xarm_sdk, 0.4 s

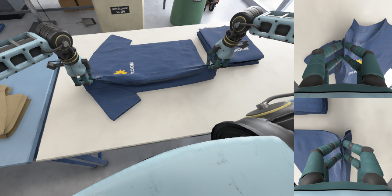R 403 -502 96, 10 -3 -99, -96 25 -11, 2, tips 18 -12 129, 19 6 128, -19 9 129, -19 -10 129. L 554 71 95, 10 -3 -99, 96 -25 11, 2, tips 19 10 129, 19 -8 129, -19 -8 129, -19 9 129. Base. Camera 116 -29 541, 47 -21 -86, -40 -92 0
right.set_servo_cartesian([402.7, -501.9, 95.7, -173.8, -0.1, -104.8])
right.set_gripper_position(16)
right.move_thumb(18.3, -11.9, 129.0)
right.move_index(18.6, 6.3, 128.2)
right.move_middle(-18.6, 8.8, 128.7)
right.move_ring(-18.6, -9.6, 129.2)
left.set_servo_cartesian([554.5, 71.4, 94.8, 174.0, -0.1, 75.6])
left.set_gripper_position(15)
left.move_thumb(18.6, 10.3, 128.9)
left.move_index(18.6, -7.8, 128.6)
left.move_middle(-18.6, -8.1, 128.8)
left.move_ring(-18.6, 8.6, 129.1)
base.move(0.0, 0.0, 0.0)

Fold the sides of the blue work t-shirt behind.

right.set_servo_cartesian([422.5, -507.2, 132.2, -170.2, -0.4, -104.8])
right.set_gripper_position(0)
right.move_thumb(18.4, 10.9, 116.2)
right.move_index(18.6, -26.0, 104.3)
right.move_middle(-18.6, -24.8, 103.8)
right.move_ring(-18.6, 25.3, 104.0)
left.set_servo_cartesian([573.9, 66.1, 131.2, 170.0, -0.2, 75.6])
left.set_gripper_position(0)
left.move_thumb(18.5, -12.5, 115.1)
left.move_index(18.6, 25.8, 103.7)
left.move_middle(-18.6, 25.6, 103.9)
left.move_ring(-18.6, -26.4, 103.1)
